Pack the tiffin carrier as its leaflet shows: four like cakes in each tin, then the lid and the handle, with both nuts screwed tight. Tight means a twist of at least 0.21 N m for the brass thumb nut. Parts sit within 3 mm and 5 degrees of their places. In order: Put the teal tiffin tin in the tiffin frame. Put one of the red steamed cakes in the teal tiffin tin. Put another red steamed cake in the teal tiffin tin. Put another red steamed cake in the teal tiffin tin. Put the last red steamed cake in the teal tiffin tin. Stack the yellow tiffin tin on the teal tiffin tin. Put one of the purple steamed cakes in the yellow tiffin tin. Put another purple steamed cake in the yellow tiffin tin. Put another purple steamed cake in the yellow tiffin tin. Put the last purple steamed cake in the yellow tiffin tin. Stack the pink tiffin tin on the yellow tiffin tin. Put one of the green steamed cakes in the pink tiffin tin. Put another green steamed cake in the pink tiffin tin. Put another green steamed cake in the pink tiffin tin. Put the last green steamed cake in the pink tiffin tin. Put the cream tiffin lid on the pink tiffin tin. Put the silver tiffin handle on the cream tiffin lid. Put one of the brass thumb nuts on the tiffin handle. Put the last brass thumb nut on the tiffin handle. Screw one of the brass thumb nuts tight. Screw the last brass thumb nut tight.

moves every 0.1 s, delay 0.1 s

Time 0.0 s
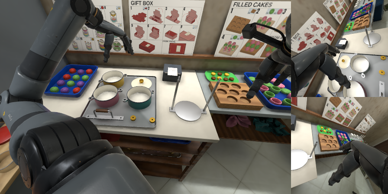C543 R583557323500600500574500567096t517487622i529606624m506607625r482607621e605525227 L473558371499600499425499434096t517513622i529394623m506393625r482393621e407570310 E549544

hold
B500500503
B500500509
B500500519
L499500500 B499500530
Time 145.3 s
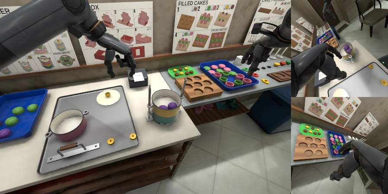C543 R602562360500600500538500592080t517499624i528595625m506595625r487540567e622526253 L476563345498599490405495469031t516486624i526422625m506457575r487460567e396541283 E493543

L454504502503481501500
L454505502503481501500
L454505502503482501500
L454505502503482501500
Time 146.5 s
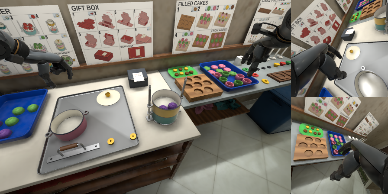C543 R602562360500600500538500592080t517499624i528595625m506595625r487540567e622526253 L415572346496600502460500408031t516486624i526422625m506457575r487460567e376535240 E493543

L454518494499482504500
L455518493500482504500
L455519492500481504500
L455519492500481503500
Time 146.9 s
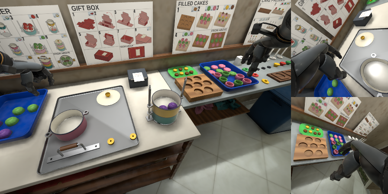C543 R602562360500600500538500592080t517499624i528595625m506595625r487540567e622526253 L395580343491600500487499401031t516486624i526422625m506457575r487460567e376532232 E493543

L455520493500482503500
L455520493500482504500
L455519493500481504500
L456518493500482504500
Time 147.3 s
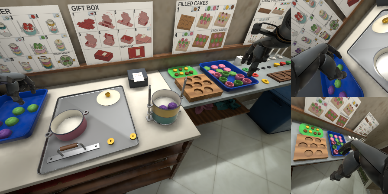C543 R602562360500600500538500592080t517499624i528595625m506595625r487540567e622526253 L375589340487599496516498401031t516486624i526422625m506457575r487460567e376531228 E493543

L455519493500482504500
L455520493500481504500
L454520493500481503500
L454520493500482503500
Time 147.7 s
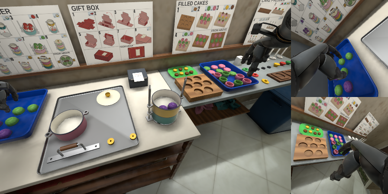C543 R602562360500600500538500592080t517499624i528595625m506595625r487540567e622526253 L355597336483598492543500410031t516486624i526422625m506457575r487460567e375534228 E493543

L455520492500482504500e498509510
L455519492500482504500
L456519494500482504500
L461525494499484503500
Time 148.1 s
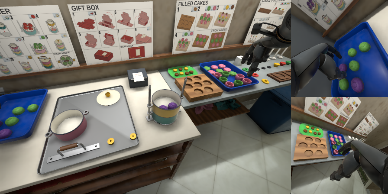C543 R602562360500600500538500592080t517499624i528595625m506595625r487540567e622526253 L335605333482597487566502425031t516486624i526422625m506457575r487460567e374538233 E493543

L468527495500487503500
L482518497500493502500
hold
hold
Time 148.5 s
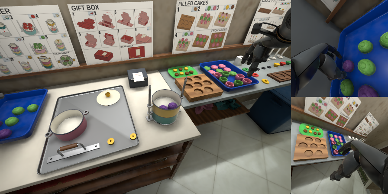C543 R602562360500600500538500592080t517499624i528595625m506595625r487540567e622526253 L322615330482597482579504439031t516486624i526422625m506457575r487460567e374545238 E493543

L501499500
L500502500t500501500i500499500
L499510500
L499517500
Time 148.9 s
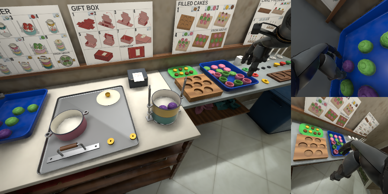C543 R602562360500600500539500592080t517499624i528595625m506595625r487540567e622526253 L322615330481597482579504439031t516486624i526422625m506457575r487460567e373545238 E493543

L500518500
L501516500
hold
L500502500
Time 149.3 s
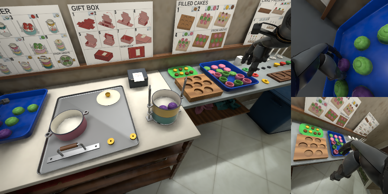C543 R602562360500600500538500592080t517499624i528595625m506595625r487540567e622526253 L322623330481597482579504439032t516487624i526421625m506457575r487460567e373549240 E493543

hold
hold
Lt501495500i500505500
hold
Lt500495500i499505500
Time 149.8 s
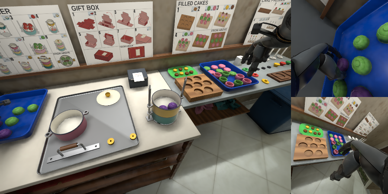C543 R602562360500600500538500592080t517499624i528595625m506595625r487540567e622526253 L321623330481597482579504439028t517485624i526423625m506457575r487460567e373549240 E493543

Lt500500499i500501500
Lt500496499i500504499m500500499r500500499
Lm500500497r500500497
L502490501t501495500i500504500
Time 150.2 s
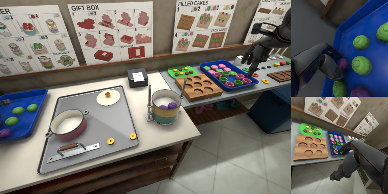C543 R602562360500600500538500592080t517499624i528595625m506595625r487540567e622526253 L321623330481597482579504439026t517483623i526426625m506457574r487460566e373549240 E493543

L504473501500501500500m500500497r500500497
L515465503500505500500m500500497r500500497
L533469507500513500500t500495499i499505499m500500497
L545475510500518500500
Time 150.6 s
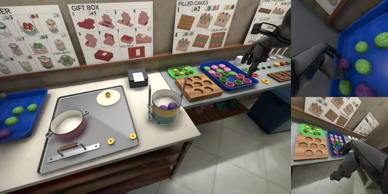C543 R602562360500600500539500592080t517499624i528595625m506595625r487540567e622526254 L329611332479597484573504431025t517482623i526426625m506456569r487460561e374543236 E493543

L549477511500519500500r500499499
L549478512500519500500
L549478512500519500500
L549478511500519499500
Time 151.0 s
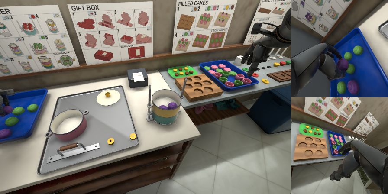C543 R602562360500600500539500592080t517499624i528595625m506595625r487540567e622526253 L347603337476596490553505416024t516482623i526427625m506457569r487459561e374538232 E493543

L549478511500519499500
L549477511500519500500
L549478511500519500500
L548479511499519499500
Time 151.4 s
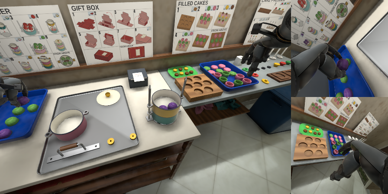C543 R602562360500600500539500592080t517499624i528595625m506595625r487540567e622526253 L371592343474596499523505403023t516481623i526427625m506457569r487459561e375534230 E493543

L548478511500519499500
L548478511500519500500
L548478511500519500500e501499513
L548478511500519499500
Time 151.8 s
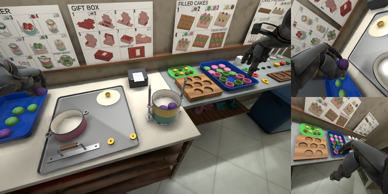C543 R602562360500600500538500592080t517499624i528595625m506595625r487540567e622526254 L390583347474597505498505400023t516481623i526427625m506457569r487459561e375535233 E493543

L548477511500519499500
L549479510500519500500
L549480510500519500500
L549483508500519500500
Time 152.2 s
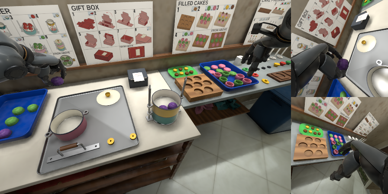C543 R602562360500600500539500592080t517499624i528595625m506595625r487540567e622526253 L414573353477597513466505406023t516481623i526427625m506457569r487459561e376536244 E493543

L549485507500519499500
L548487505499519499500
L547489504500519500500
L536493502500515500500t502496500i500505499m500499499
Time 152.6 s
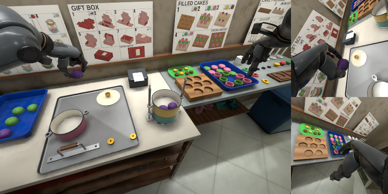C543 R602562360500600500539500592080t517499624i528595625m506595625r487540567e622526253 L433568356482597518443504418023t516481623i526427625m506457569r487459561e378538253 E493543

L517497501500507499500
hold
hold
hold
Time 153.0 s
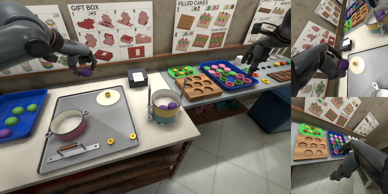C543 R602562360500600500538500592080t517499624i528595625m506595625r487540567e622526253 L440566356484597519435505424024t517481623i526427624m506456568r487459561e380539259 E493543

hold
L521497500500508500500e506498512
L542494501500516500500
L550494501500519500500
